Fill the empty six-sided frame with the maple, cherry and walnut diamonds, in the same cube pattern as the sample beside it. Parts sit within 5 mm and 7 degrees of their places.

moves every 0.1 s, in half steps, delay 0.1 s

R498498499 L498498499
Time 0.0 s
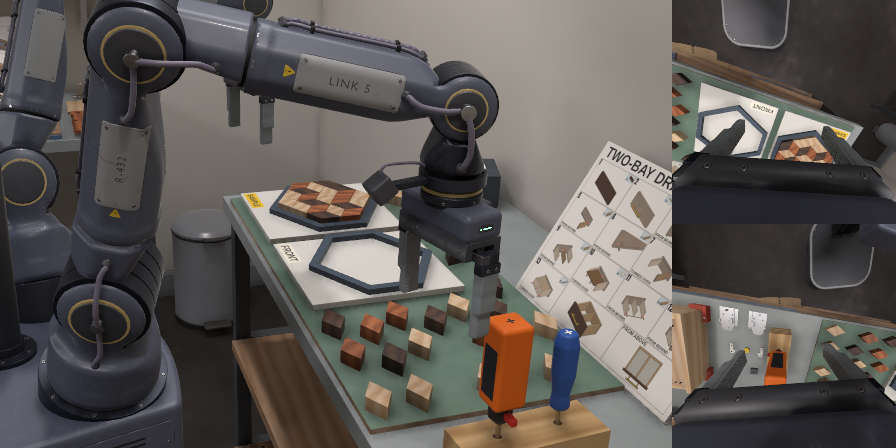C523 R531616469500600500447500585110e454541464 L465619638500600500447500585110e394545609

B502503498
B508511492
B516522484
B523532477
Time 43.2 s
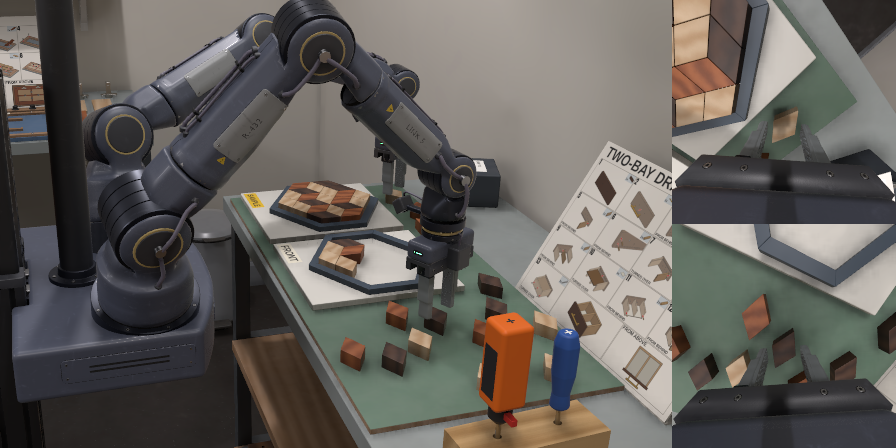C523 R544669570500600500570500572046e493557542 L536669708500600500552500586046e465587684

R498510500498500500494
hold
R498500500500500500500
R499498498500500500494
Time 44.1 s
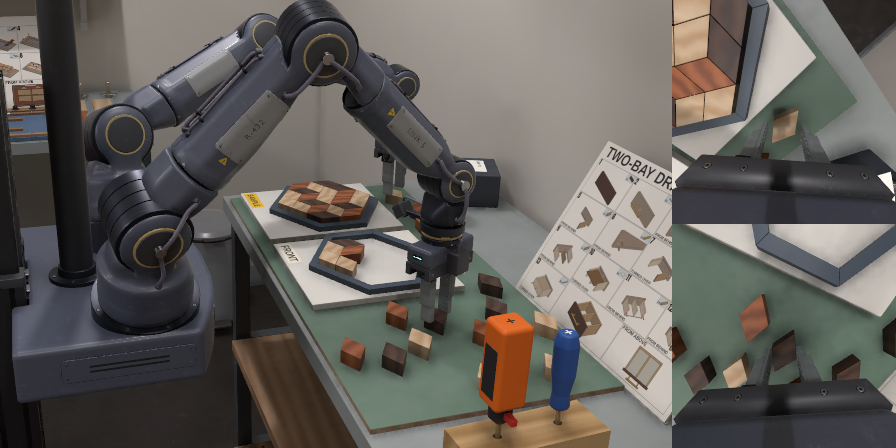C523 R544671570500600499570500572034e494558543 L536669708500600500552500586046e465587684

hold
R498494500500500500494
R498474500500498500500
R495450503502494500500
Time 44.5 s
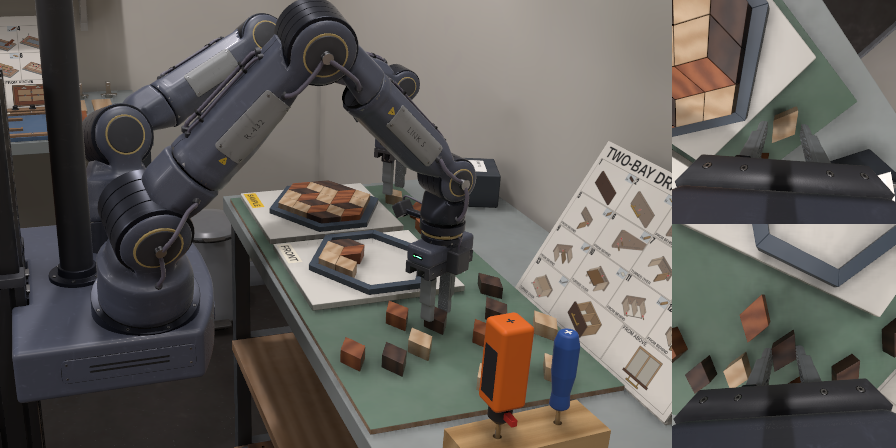C523 R544671570500600499570501572033e493558543 L536669708500600500552500586046e465587684

R487440517502482500500
R477446533500470500500
R469468548498464500500
R463488556500462500500
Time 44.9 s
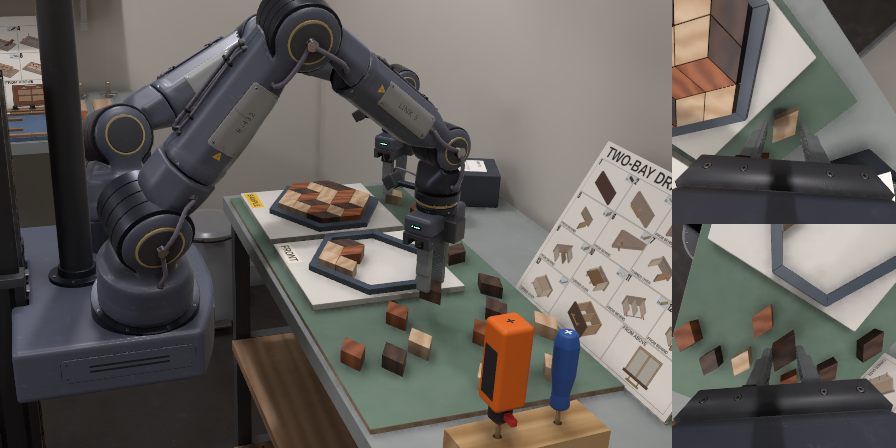C523 R541659575500600500557500582033e488554541 L536669708500600500552500586046e465587684

R460500558500464500500
R463500556500464500500
R462500558502464500500
R463500556502464500500e506506516
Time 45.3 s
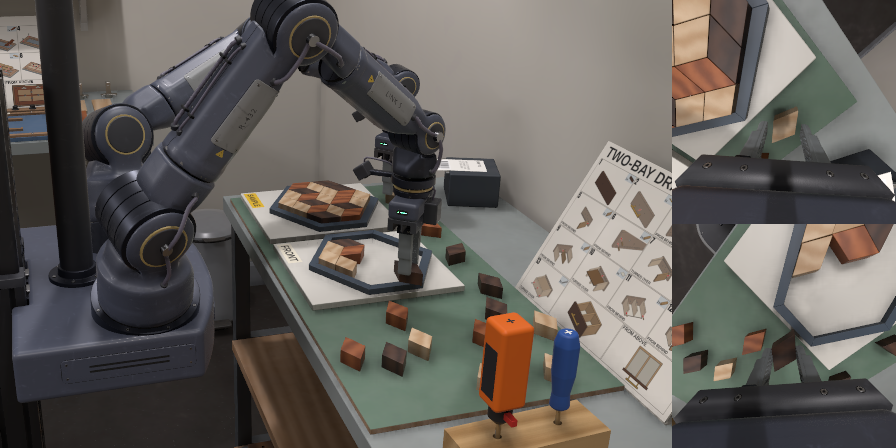C523 R533659589500600499532500595033e486553545 L536669708500600500552500586046e465587684

R462498558500464500500
R462498558500464500500
R463498556502464500500
R463500555502464500500
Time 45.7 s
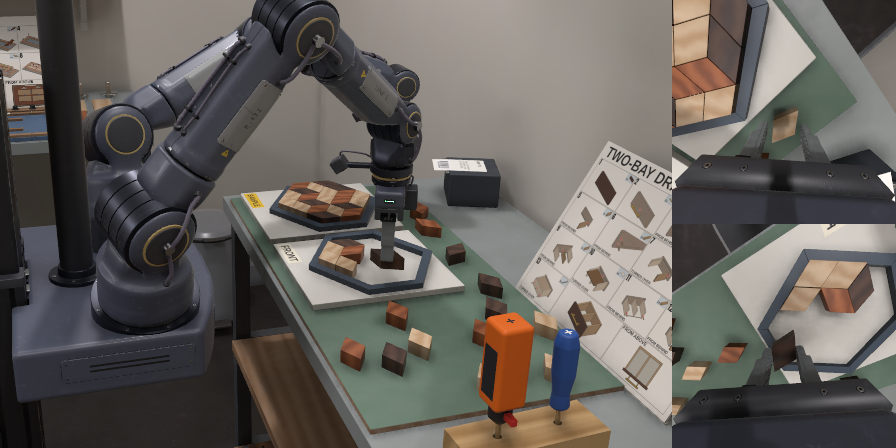C523 R525659602500600500505500600033e487553550 L536669708500600500552500586046e465587684

R464502551500464500500
R470502544500466500500
R477506533502468500500
R484510521502474500500
